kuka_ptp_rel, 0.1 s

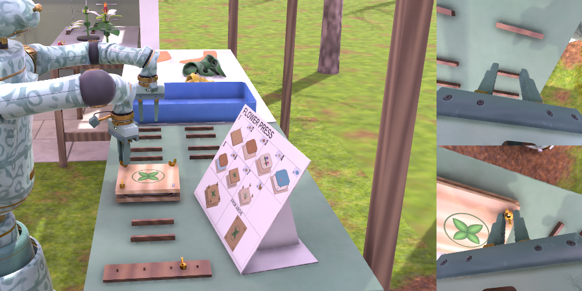R joints 116 15 -110 107 122 -83 82, 441 -22 66, 0 1 -100, -51 86 1, 16. L joints 97 53 -81 105 127 -117 2, 511 265 102, 0 0 -100, -100 -1 0, 39. Torso joints 229. Base. Camera 563 -1607 735, 10 93 -37, 100 -10 2

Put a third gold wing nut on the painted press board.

R: PTP_REL {A1 0.90, A2 0.81, A3 0.40, A4 0.35, A5 1.21, A6 -0.71, A7 -0.87}
